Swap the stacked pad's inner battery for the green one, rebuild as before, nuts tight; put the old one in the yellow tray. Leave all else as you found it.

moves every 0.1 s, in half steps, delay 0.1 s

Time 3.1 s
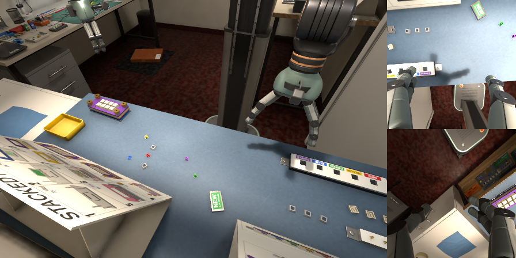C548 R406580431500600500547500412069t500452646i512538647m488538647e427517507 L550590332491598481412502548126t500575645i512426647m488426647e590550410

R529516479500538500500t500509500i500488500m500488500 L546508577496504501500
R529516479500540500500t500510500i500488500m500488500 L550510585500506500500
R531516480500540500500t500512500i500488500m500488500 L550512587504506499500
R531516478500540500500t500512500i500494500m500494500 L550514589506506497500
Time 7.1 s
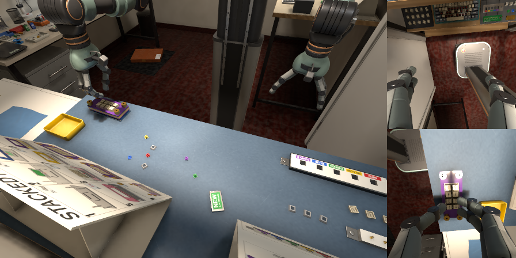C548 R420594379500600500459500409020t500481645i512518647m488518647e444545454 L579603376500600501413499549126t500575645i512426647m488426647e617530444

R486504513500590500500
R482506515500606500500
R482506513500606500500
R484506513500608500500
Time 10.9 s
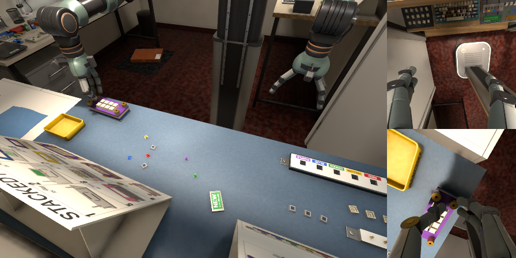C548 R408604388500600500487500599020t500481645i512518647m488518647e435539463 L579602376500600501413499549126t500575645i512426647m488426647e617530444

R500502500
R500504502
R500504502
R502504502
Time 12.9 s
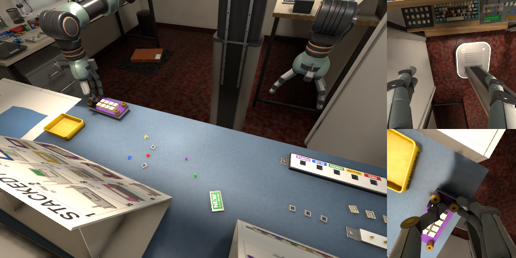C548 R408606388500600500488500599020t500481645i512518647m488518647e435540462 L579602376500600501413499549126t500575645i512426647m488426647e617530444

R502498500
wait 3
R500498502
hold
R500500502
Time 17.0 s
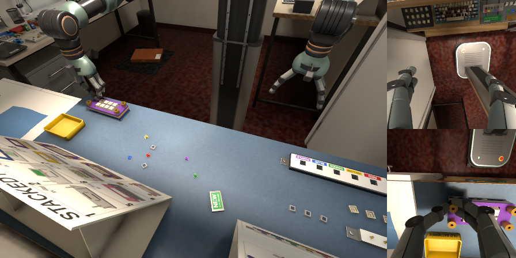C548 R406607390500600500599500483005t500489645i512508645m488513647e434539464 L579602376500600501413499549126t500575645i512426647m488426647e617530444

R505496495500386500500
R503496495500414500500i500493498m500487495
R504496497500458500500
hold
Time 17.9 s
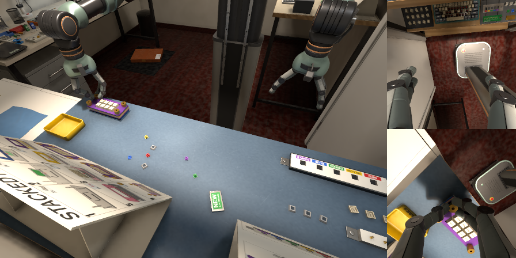C548 R406606389500600500585500553006t500488645i512509646m488513647e434539463 L579602377500600501413499549126t500575645i512426647m488426647e617530444

Rt500497500i500503500m500503500
Rt500497500i500504500m500504500
Rt500495500i500508500m500505500
Rt500497500i500508500m500502500
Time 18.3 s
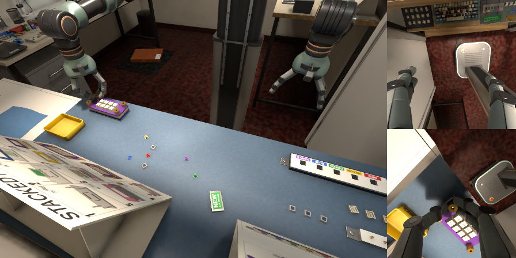C548 R406606389500600500585500553012t500485645i512512646m488516647e434539463 L579602376500600501413499549126t500575645i512426647m488426647e617530444

Rt500498500i500505500
Rt500499500i500502500
R502498502500502500500
R502494502500512500500i500499500
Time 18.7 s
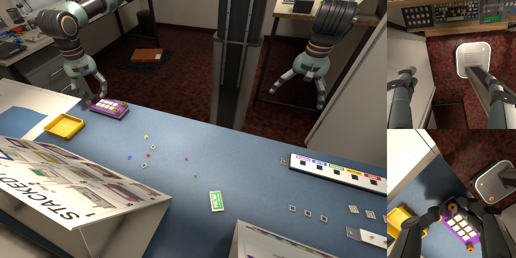C548 R407606389500600500585500553020t500481645i512519646m488518647e434539463 L579603376500600501413499549126t500575645i512426647m488426647e617530444

R500490502500528500500
R500490502500560500500
R501494504500594500500
R499496506500608500500
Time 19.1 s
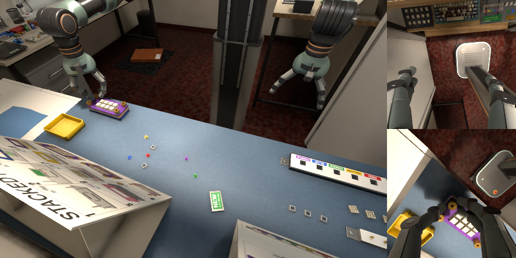C548 R407605389500600500595500531020t500481645i512518646m488518647e434539463 L579602376500600501413499549126t500575645i512426647m488426647e617530444

R501498504500612500500
R503498504500610500500
R503498504500610500500
R503498504500612500500
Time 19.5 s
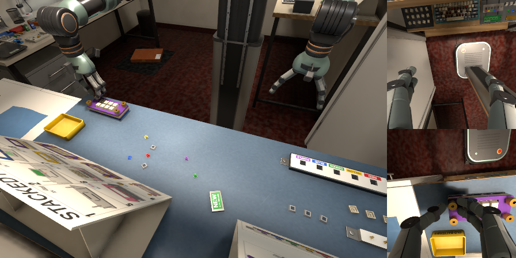C548 R407605390500600500587500451020t500481645i512518646m488518647e433538464 L579602376500600501413499549126t500575645i512426647m488426647e617530444

R505498503500610498500
R504498501500610498500
R504498501500610500500
R504500501500612500500
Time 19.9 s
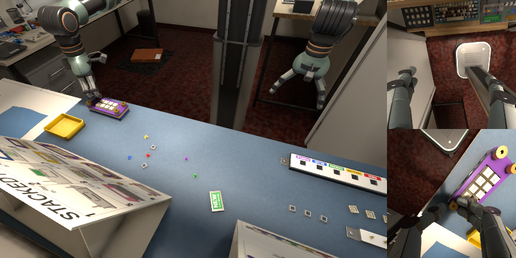C548 R407604390500600500522500402020t500481645i512518646m488518647e433538465 L579602376500600501413499549126t500575645i512426647m488426647e617530444

R504500499500610500500
R504498499500610500500
R504498499500612500500
R504498499500612500500
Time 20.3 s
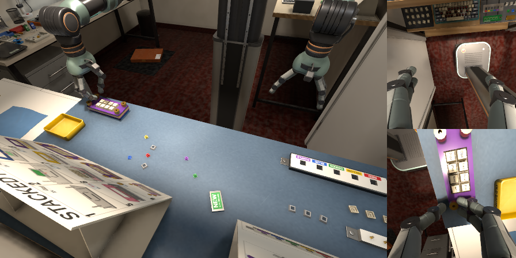C548 R408604390500600500442500419020t500481645i512518646m488518647e434539465 L579602376500600501413499549126t500575645i512426647m488426647e617530444

R504498497500610500500
R501498496500612500500
R502498498500612498500
R502498498500610500500
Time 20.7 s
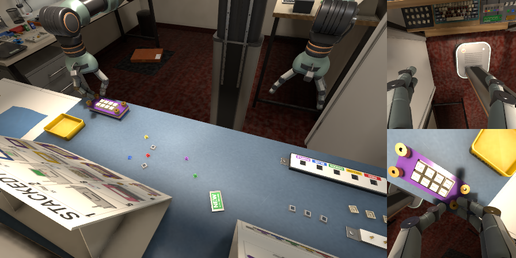C548 R408604389500600500400500490020t500481645i512518646m488518647e435539464 L579602376500600501413499549126t500575645i512426647m488426647e617530444

R500500498500608500500
R500498498500612500500
R498498498500610500500
R498500498500612500500
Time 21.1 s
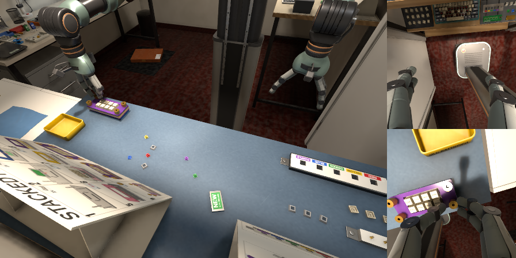C548 R408605389500600500426500567020t500481645i512518646m488518647e435539463 L579602376500600501413499549126t500575645i512426647m488426647e617530444

R498502498500606500500
R500506498500566500500
R502508500500524500500
R502506502
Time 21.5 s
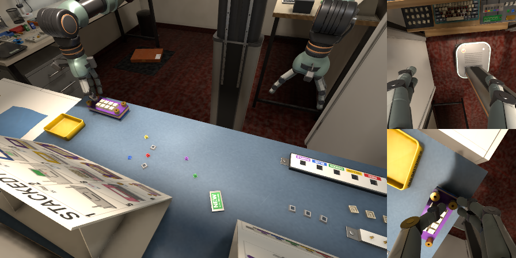C548 R407605388500600500486500599020t500481645i512518646m488518647e435540462 L579602376500600501413499549126t500575645i512426647m488426647e617530444

hold
R500498502
hold
Rt500504500i500496500m500495499
Rt500505500m500494499
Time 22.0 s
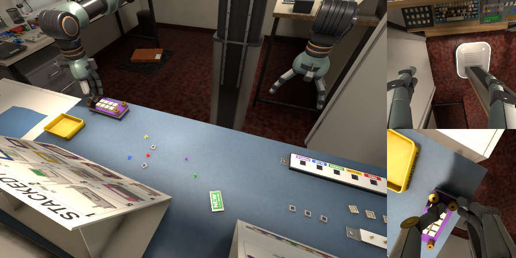C548 R408606389500600500488500599020t500481645i512518646m488518647e435540462 L579602376500600501413499549126t500575645i512426647m488426647e617530444

Rt500505500i500496500m500494500
Rt500505500i500495500m500495500
Rt500505500i500501500m500495500
Rt500500499i500501500m500495500
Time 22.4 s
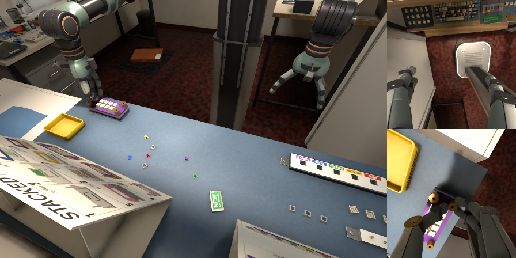C548 R408606389500600500488500599010t500486646i512515647m488512647e435540462 L579602376500600501413499549126t500575645i512426647m488426647e617530444

Rt500504498i500496499m500497499
Rt500509496i500491497m500494497
R502498500500492500500
R502498500500452500500t500510496m500493497
R502498502498410500500t500510496i500492497
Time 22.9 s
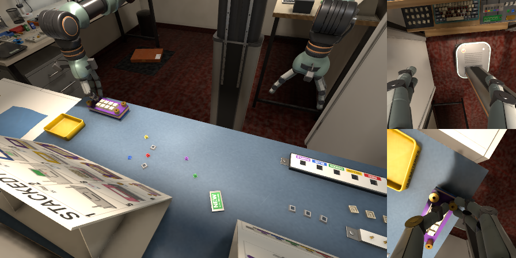C548 R408606389500600500480500598007t500488645i512514647m488509646e435540462 L579602376500600501413499549126t500575645i512426647m488426647e617530444

R504498501498392502500i500491497
R505498503500388502500
R503498504500388500500t500511495i500490496m500493497
R503498504500386500500t500511495i500489496
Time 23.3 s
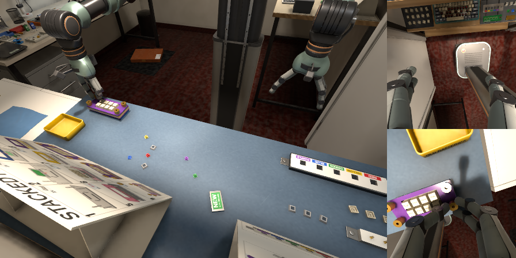C548 R408606389500600500415500553006t500489645i512514647m488509646e436540463 L579602377500600501413499549126t500575645i512426647m488426647e617530444

R503498504500388500500t500513494i500488495m500491496
R503498504500388500500i500487495
R502498502500386500500t500513494
R502498502500388500500
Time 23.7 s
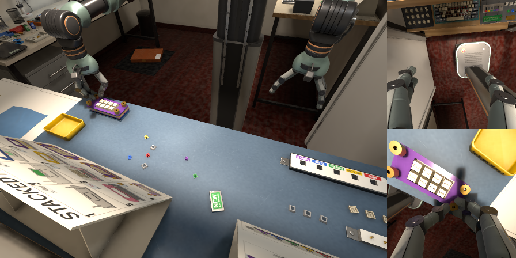C548 R408606390500600500404500471005t500489645i512514647m488509646e435539464 L579602376500600501413499549126t500575645i512426647m488426647e617530444

R500498502500386500500
R502498502500388500500
R502498502500386500500
R502496502500386500500
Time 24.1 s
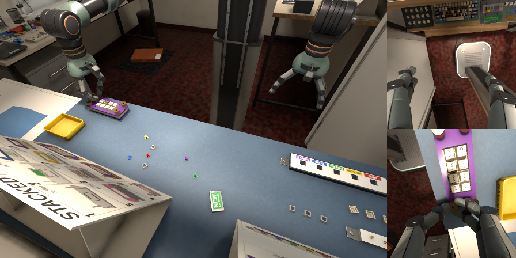C548 R407606390500600500460500408005t500489645i512514646m488509646e435539464 L579602376500600501413499549126t500575645i512426647m488426647e617530444

R500498500500388500500
R500498498500386500500
R500496498500386500500
R500498498500384500500
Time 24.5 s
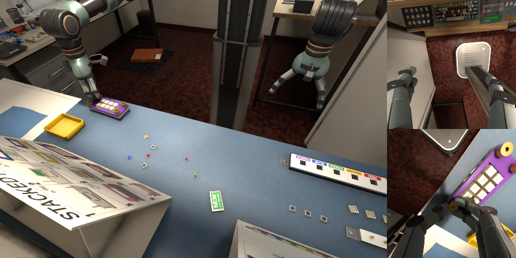C548 R407606390500600499542499409005t500489645i512514646m488509646e434539464 L579602377500600501413499549126t500575645i512426647m488426647e617530444

R500498498500384502500
R500496498500388502500
R500498498500388502500
R500498498500388500500
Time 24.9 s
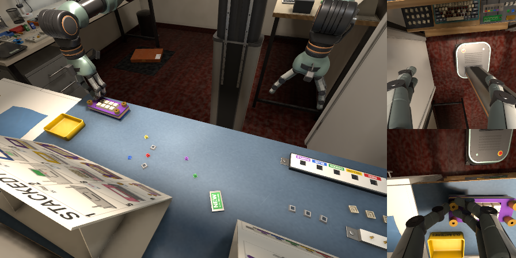C548 R407606389500600500596500473005t500489645i512514646m488509646e434539464 L579603376500600501413499549126t500575645i512426647m488426647e617530444

R502496498500386500500i500486494m500493497
R500498500500396502500
R500498500500432502500
R500498502500478500500
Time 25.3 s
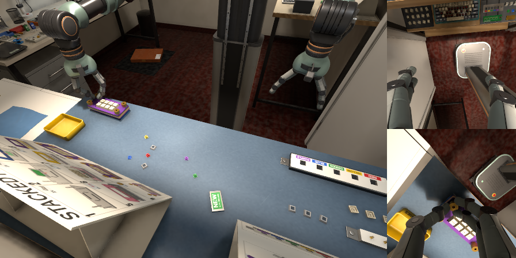C548 R407606389500600500587500550005t500489645i512513646m488509646e435539463 L579603376500600501413499549126t500575645i512426647m488426647e617530444

hold
hold
Rt500507498i500493498m500496499
R500496502t500499500i500499500m500499500
Rt500499500i500501500m500501500
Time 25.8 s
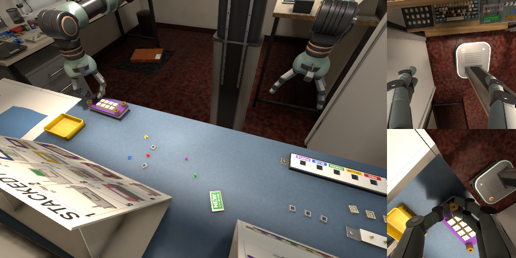C548 R407606389500600500585500553006t500489645i512514647m488509646e435539463 L579603376500600501413499549126t500575645i512426647m488426647e617530444

R498498502t500498499i500502499m500503499
Rt500497499i500503499m500504499
Rt500495500i500504500m500506500
Rt500495501i500504500m500507501
Rm500506501
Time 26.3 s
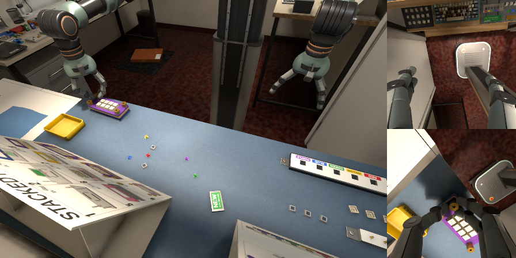C548 R407606389500600500585500553014t500485645i512518646m488514646e434539463 L579603376500600501413499549126t500575645i512426647m488426647e617530444

R502496502500506500500i500499500
R502492500500516500500t500499500m500501500
R502490500500542500500t500499500
R500492502500578500500m500499500
